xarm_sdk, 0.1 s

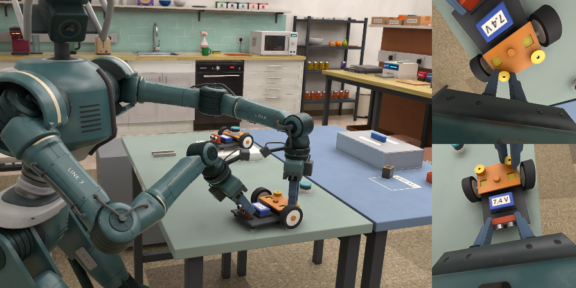R 492 81 53, 48 42 -77, 65 -76 -1, 45. L 617 139 63, 0 0 -100, 11 99 0, 23. Base. Camera 640 -1035 535, -20 94 -27, 98 21 3
right.set_servo_cartesian([492.3, 80.8, 53.0, -179.1, -39.5, 40.2])
right.set_gripper_position(348)
left.set_servo_cartesian([616.9, 138.8, 63.3, -179.9, 0.0, 173.4])
left.set_gripper_position(174)
base.move(0.0, 0.0, 0.0)

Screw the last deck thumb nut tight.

right.set_servo_cartesian([492.3, 80.9, 53.0, -179.1, -39.5, 40.2])
right.set_gripper_position(318)
left.set_servo_cartesian([616.9, 138.8, 63.3, -179.9, 0.0, 160.9])
left.set_gripper_position(290)
